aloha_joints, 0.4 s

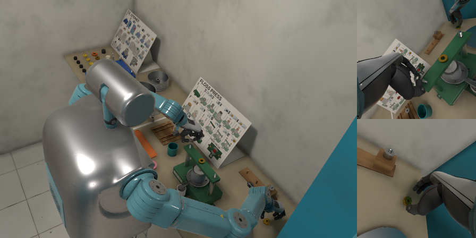R joints 62 32 -79 56 32 -50 72, 623 -327 53, 0 0 -100, 89 -45 0, 44, tips 15 17 124, 24 76 125, 7 77 125. L joints 63 35 -70 120 35 -85 61, 457 86 225, 0 0 -100, -97 26 0, 9, tips 18 -29 107, 18 -63 108, 7 -44 65. Torso joints 364. Base. Camera -200 -653 1264, 45 58 -68, 84 -53 10
[1.093, 0.607, -1.229, 2.095, 0.603, -1.477, 1.064, 0.10, 0.018, -0.029, 0.107, 0.018, -0.063, 0.108, 0.007, -0.044, 0.065, 1.076, 0.559, -1.383, 0.975, 0.566, -0.874, 1.251, 0.46, 0.015, 0.017, 0.124, 0.024, 0.076, 0.125, 0.007, 0.077, 0.125, 0.364, 0.000, 0.000, 0.000]

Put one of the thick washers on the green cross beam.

[1.074, 0.608, -1.240, 2.083, 0.579, -1.456, 1.064, 0.06, 0.017, -0.031, 0.105, 0.018, -0.059, 0.106, 0.007, -0.044, 0.065, 1.076, 0.559, -1.383, 0.975, 0.566, -0.874, 1.251, 0.46, 0.015, 0.017, 0.124, 0.024, 0.076, 0.125, 0.006, 0.077, 0.126, 0.364, 0.000, 0.000, 0.000]
